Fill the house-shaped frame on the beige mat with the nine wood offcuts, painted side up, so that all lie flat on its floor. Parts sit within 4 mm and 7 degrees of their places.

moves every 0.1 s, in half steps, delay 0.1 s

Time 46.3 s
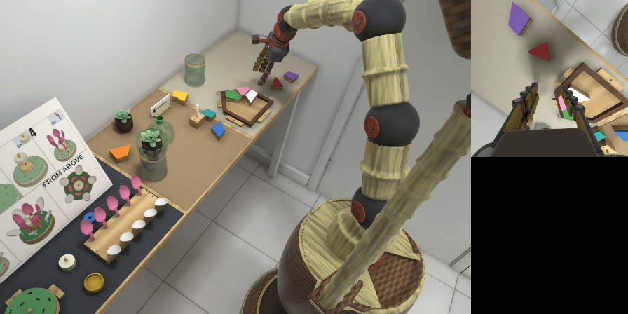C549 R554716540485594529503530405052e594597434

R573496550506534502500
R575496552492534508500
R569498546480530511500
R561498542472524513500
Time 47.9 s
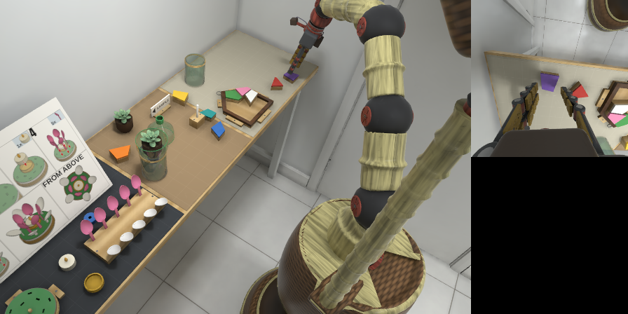C549 R586722563481598508460499408052e607615459

R500532496
R500530496
R500524496
R500518496
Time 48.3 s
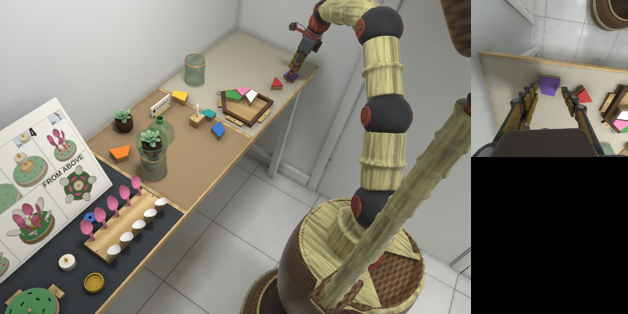C549 R585728563481598508460500408056e607617460

R500508498
hold
hold
hold
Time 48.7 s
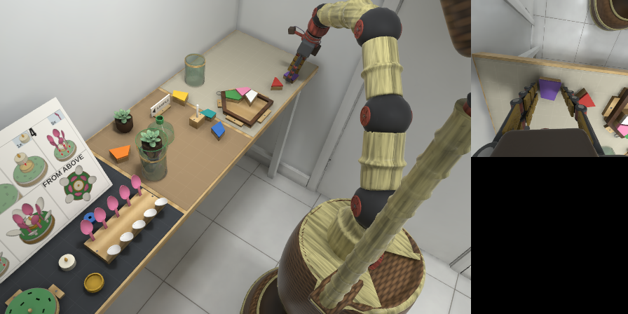C549 R585731563481598508460500408056e607618461

hold
R500496496500500498481
hold
hold
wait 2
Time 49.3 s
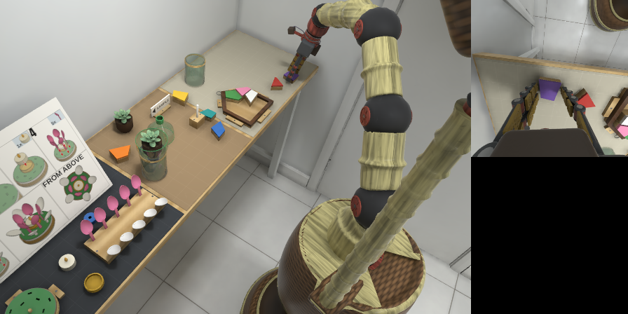C549 R586731563481598508460500408046e607618461

hold
hold
hold
R500496498502500500490
hold
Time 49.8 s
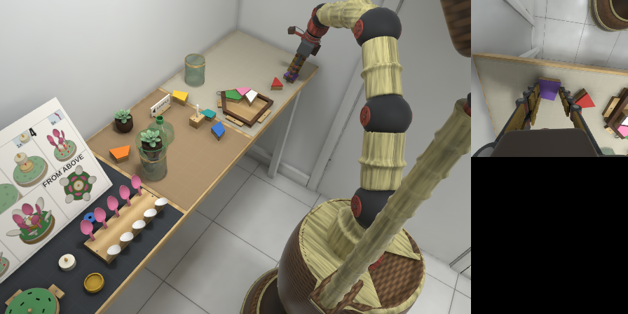C549 R586731563482598508460500408043e607617461

hold
hold
hold
hold
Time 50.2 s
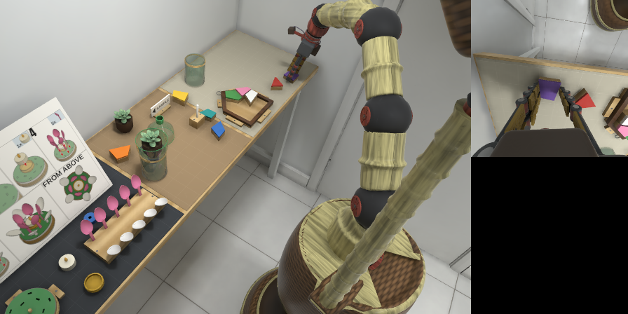C549 R586731563481598509460501408042e607617460

hold
R496476494502488498500
R492456488506474494500
R485446478512454488500
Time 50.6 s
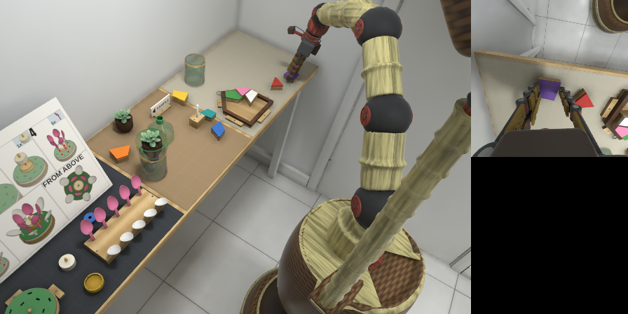C549 R585726562483598509471504404042e607615459

R477456467516440482500
R473468463521434479500
R475476465525436479500
R477480467527436479500
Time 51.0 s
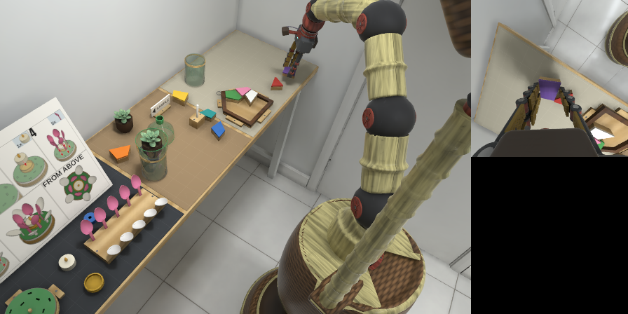C549 R580721556490598517512518402042e603607449

R479482469527436481500
R477484467525434479500
R477486467523432479500
R475486467521428477500
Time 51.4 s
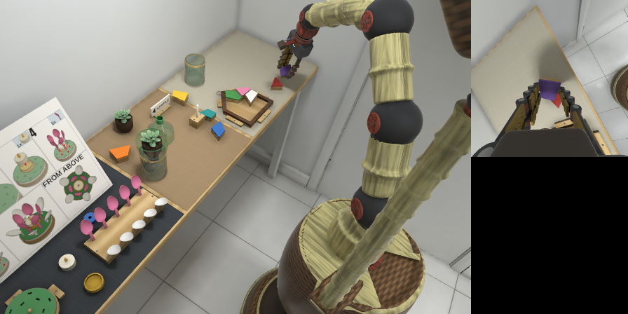C549 R575718550493595530557529423042e600599439

R475488467517426476500
R475490465513424474500
R475490463509422474500
R473490463505422472500
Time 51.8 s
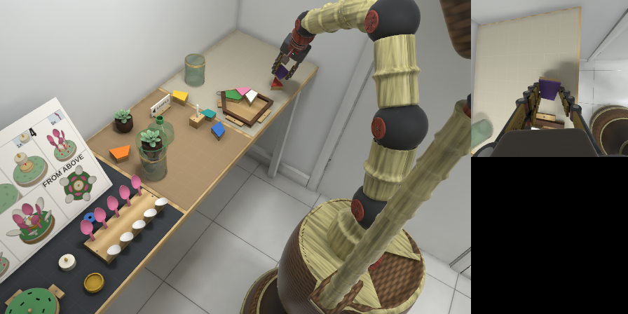C549 R570716543491593535592521467042e600596432

R473492463503422472500
R475494465499424472500
R477494465495426472500
R477494465489432472500
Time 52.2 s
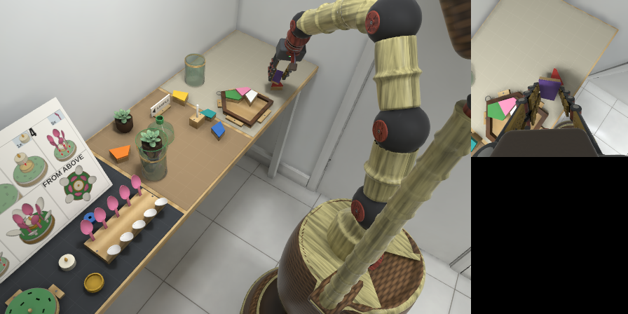C549 R565716537492595530598502520042e598594429

R479496467485438472500
R479496471481444473500
R481498471479446475500
R483498472477448475500
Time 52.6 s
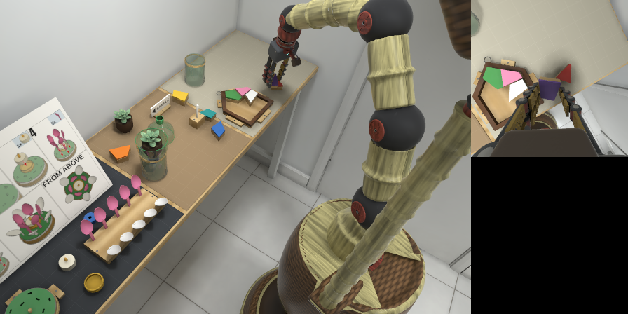C549 R560716530502599514578490562042e593596432

R483498470477450477500
R481498469477450477500
R479502465475450479500
R475504465476448481500
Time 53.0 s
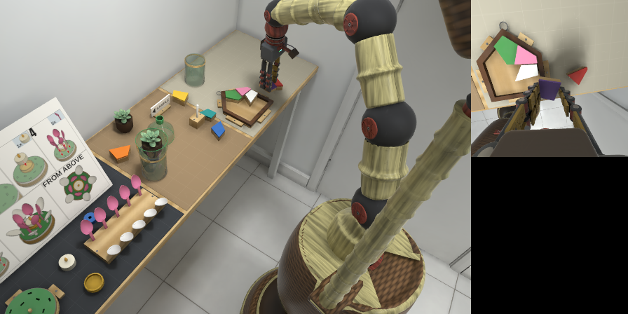C549 R557716525513599501553492584042e587600436

R475508465478450485500
R481516469484458490500
R487520478490470496500
R494516486496484498500
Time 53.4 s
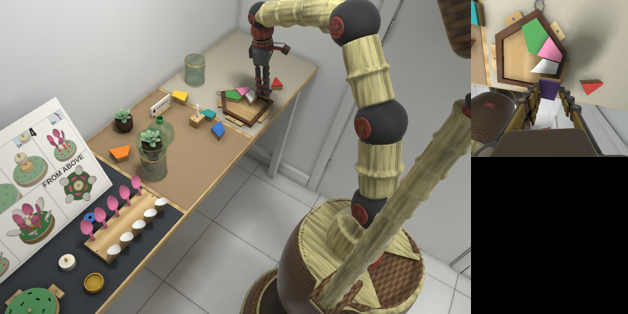C549 R553720519522598495524500597042e582603438

R498504494
hold
hold
hold
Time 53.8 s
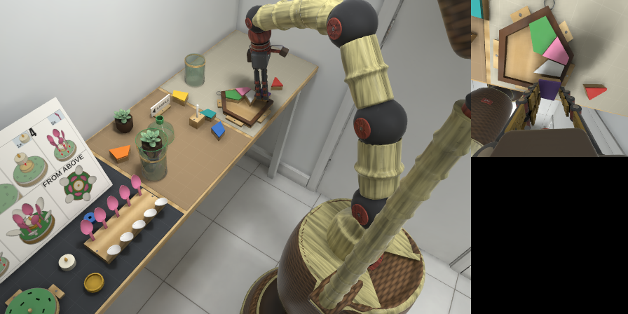C549 R552720519522597495523500597042e581604438

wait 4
R502500500500500502500
R502504500498502502500
R502508500
R500512500
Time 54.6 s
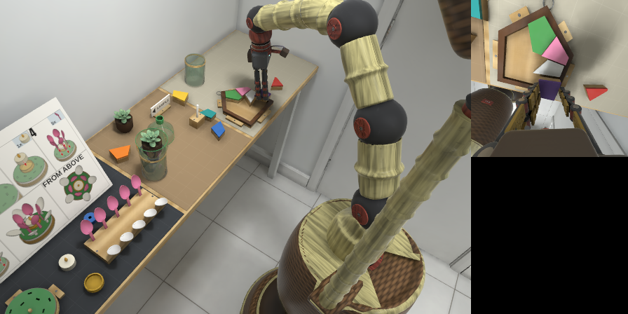C549 R553722519521598494524501597042e581604439

R498516500
R496518500
R498516500
R500514498
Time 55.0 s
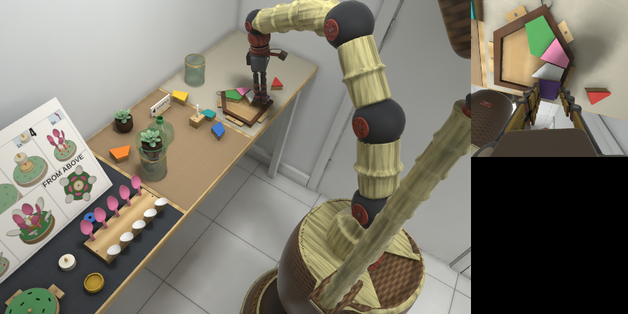C549 R552726520521598494524501597042e580606441

R502512498
R502512498
R502508500
hold
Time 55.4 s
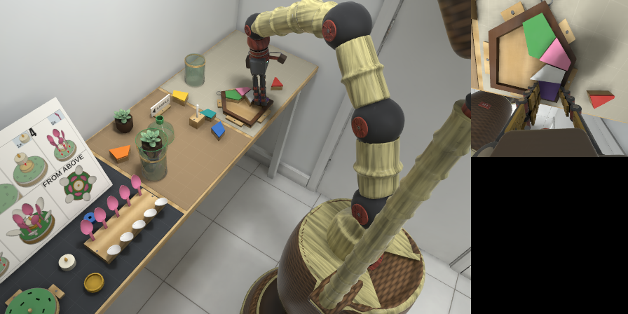C549 R552728520521598494524501597042e580607442

hold
R500498498500500500510
R500498498500500500507e494498508
Re494500508
hold
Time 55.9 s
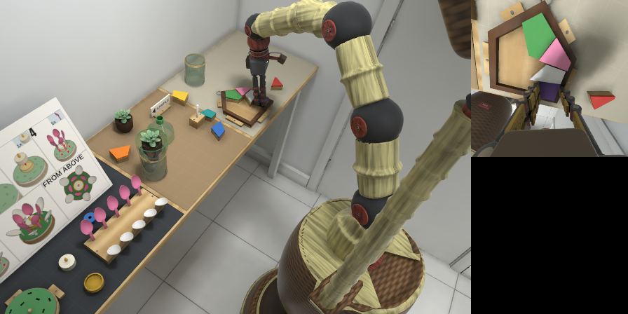C549 R552728520521598494524501597043e580607442

hold
hold
hold
hold
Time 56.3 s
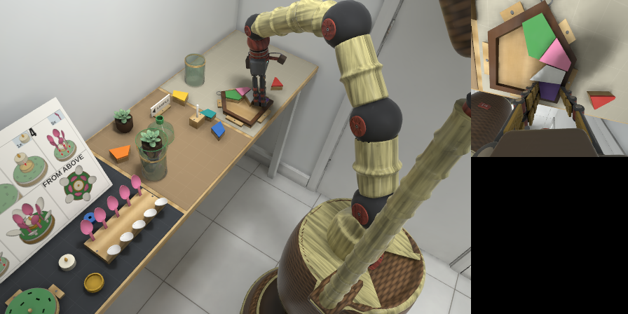C549 R552728519521598494524501597049e580607442

R502474498500500500508
R498454494502496502500
R481442475504484508500
R461454453504472512500
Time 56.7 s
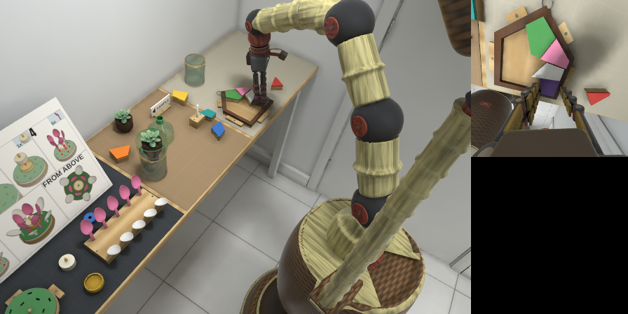C549 R551722518519598496520501598049e581603438

R453466449508466516500
R457480453514464518500
R463486459515464520500
R465488459515464520500
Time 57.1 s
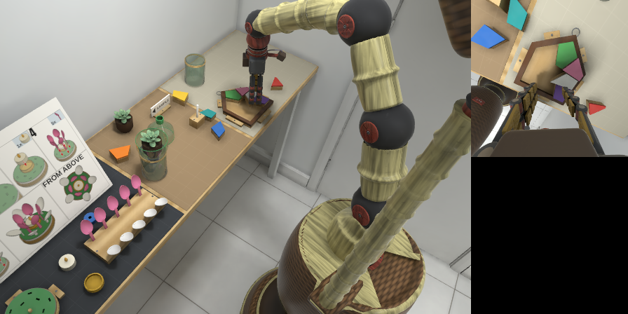C549 R542717508507600507496493600057e584594425

R461488459516462516500
R457490453514456512500
R449492443510448506500
R446492437504440502500
